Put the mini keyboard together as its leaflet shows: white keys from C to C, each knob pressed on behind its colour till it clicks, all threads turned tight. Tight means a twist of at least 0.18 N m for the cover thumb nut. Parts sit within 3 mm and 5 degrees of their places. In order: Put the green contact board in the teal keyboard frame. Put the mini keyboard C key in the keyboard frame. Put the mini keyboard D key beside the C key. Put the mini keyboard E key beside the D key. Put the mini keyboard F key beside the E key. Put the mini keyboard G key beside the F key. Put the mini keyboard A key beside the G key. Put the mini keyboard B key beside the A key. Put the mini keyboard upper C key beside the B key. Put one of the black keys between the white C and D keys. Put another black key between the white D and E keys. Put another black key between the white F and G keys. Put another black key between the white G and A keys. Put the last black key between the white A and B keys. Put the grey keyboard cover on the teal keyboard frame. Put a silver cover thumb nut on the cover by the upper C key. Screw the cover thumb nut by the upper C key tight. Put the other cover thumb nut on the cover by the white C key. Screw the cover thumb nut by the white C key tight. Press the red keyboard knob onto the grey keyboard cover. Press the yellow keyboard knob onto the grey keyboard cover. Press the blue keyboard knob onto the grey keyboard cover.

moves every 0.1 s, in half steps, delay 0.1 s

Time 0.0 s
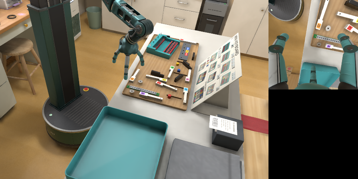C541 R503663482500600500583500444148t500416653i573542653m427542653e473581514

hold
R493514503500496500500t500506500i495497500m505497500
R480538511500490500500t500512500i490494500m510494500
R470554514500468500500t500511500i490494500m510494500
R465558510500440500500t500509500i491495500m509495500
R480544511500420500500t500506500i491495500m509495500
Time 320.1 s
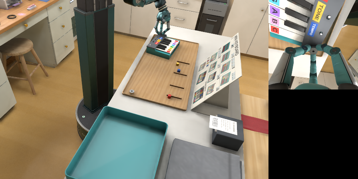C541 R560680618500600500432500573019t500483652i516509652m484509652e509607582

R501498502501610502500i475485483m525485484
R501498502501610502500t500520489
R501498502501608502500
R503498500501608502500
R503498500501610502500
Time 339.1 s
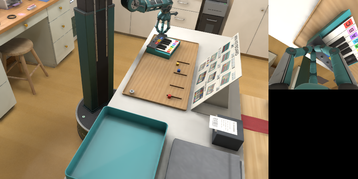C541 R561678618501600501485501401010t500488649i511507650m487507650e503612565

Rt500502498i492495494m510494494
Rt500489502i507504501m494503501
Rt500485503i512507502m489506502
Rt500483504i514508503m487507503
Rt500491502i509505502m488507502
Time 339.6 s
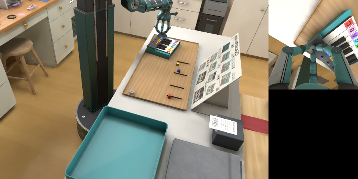C541 R561679618500600501484501401033t500474652i521512651m479512652e503612565

Rt500498501i503502501m496502501
R499502496t500501500m501500500
Rt500502500
hold
hold
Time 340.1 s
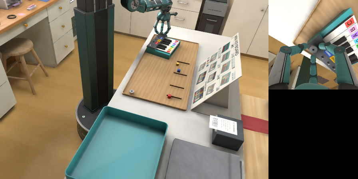C541 R560679618500600500485500401039t500473653i524514652m476514653e503612565

hold
hold
hold
R499504498
hold
hold
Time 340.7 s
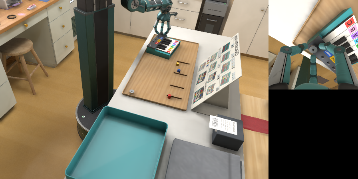C541 R560680618500600500485500401038t500473653i524514652m476514652e503612565

hold
R501500502t500506500i495497500m505497500
R503502500t500512500i490494500m510494500
R503502500498500501500t500508500i492496500m507496500
Rt500508497i490494496m510494496
Rt500515492i482490489m518489489
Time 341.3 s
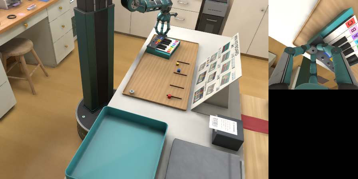C541 R561680618500600500485500401023t500481653i517510653m483510653e503612565

Rt500519489i477487484m523486484
Rt500520488i476486483m525486483
Rt500522487i474485481m527484480
Rt500524486i471483479m529483478
Rt500525485i471483478m530483477
R500496500500508500500i471483477
R500496500502522499500
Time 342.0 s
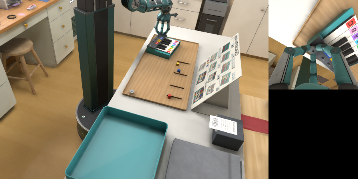C541 R561681618500600499484499401019t500483651i515509651m485509651e503612565

R500496500502530499500
R500496500500532500500
R500496500500526500500
hold
hold
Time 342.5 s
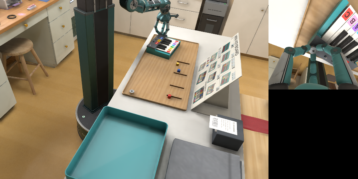C541 R561680618500600500463500407019t500483651i516509651m485509651e501612565

hold
hold
Rt500516491i476486485m522487485
Rt500505498i492496497m507496497
Rt500499500i501500500m499500500
Rt500499500
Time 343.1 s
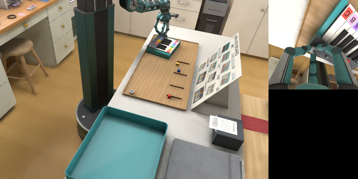C541 R561680619500600500462500408021t500483651i518510652m484509652e501612565

Rt500499499i501501499m499501499
Rt500499499i501501499m499501499
Rt500495500i504503500m495503500
Rt500492501m495503501
hold
Rm497501501
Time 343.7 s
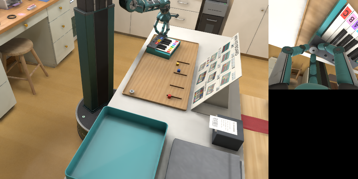C541 R561680618500600500461500408034t500475652i523513652m479512652e501612564

hold
hold
R500488500
R499478496t500503499i496498499m505497498
R492476478500492500500t500501500i499500500m501500500
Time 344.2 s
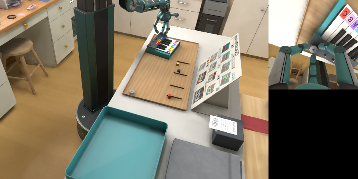C541 R561678618500600500461500408036t500473652i523513652m478513652e500612564

R484480454500480500500t500502499i497498499m504498499
R473488422500466500500t500499501i501501501m498501501
R464496395498454501500
R460500383497450500500
R460500381499448498500
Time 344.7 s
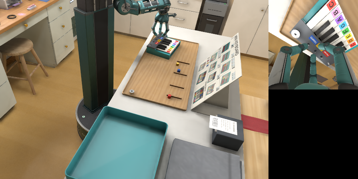C541 R553675595501600500494500400036t500473653i522513652m478513652e489614556

R459500379498446494500
R459500379494446489500
R457500377490446485500
R460498378485448481500
R470494377476450473500
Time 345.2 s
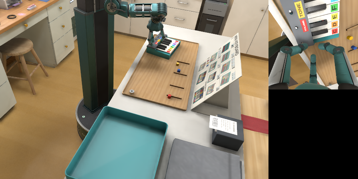C541 R542674562514599498543493410036t500473653i522513652m478513652e476613556

R482492376468450470500
R486494375461452477500
R485496373457456488500
R472496376459460500500
R454498380462460510500
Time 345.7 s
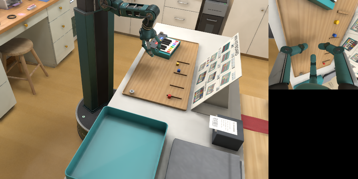C541 R537672528536591481572460443036t500473653i522513652m478513652e473612563

R437500387469456522500
R429504393479454535500
R436506389491452543500
R450508378501450546500
R459506373510448541500
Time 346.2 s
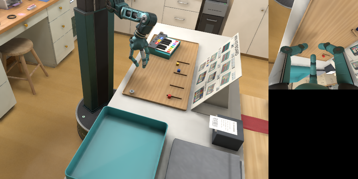C541 R521673501521596481596476483036t500473653i523513652m478513652e481614561

R462506374515448534500
R463508384513454526500
R466514401509460518500
R478528435506472511500
R493536469503486507500
